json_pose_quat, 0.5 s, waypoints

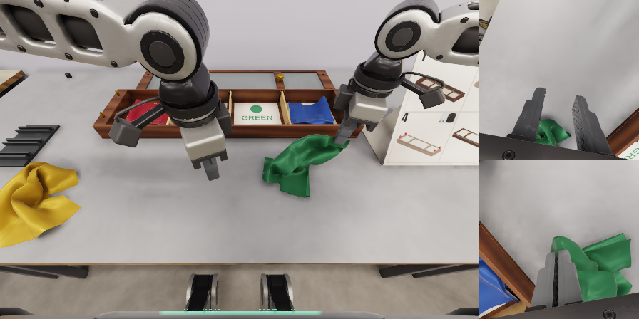R 412 -226 106, 0 0 -100, -94 33 0, 2. L 319 55 131, 2 -4 -100, 93 36 1, 32. Base. Head 0 52. Camera 115 0 408, 61 0 -79, 0 -100 0
{"right": {"position": [0.412, -0.226, 0.106], "rotation": [0.001, 0.579, -0.816, -0.001], "gripper": 0.002}, "left": {"position": [0.319, 0.055, 0.131], "rotation": [0.020, 0.567, 0.824, -0.009], "gripper": 0.032}, "base": [0.000, 0.000, 0.000], "head": [0.000, 0.909]}

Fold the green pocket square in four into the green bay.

{"right": {"position": [0.427, -0.250, 0.060], "rotation": [0.000, 0.578, -0.816, 0.000], "gripper": 0.001}, "left": {"position": [0.319, 0.018, 0.118], "rotation": [0.002, 0.516, 0.857, 0.000], "gripper": 0.030}}
